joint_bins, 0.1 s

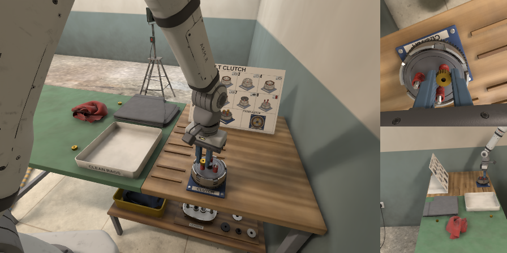R joints 46 29 120 0 31 167, 375 -322 923, 0 0 -100, 54 84 0, 20. Torso joints 535. Base. Camera -28 -242 1333, 82 -7 -57, -7 -100 3

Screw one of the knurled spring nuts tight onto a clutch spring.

128 129 127 128 130 129 69 128 128 128 128
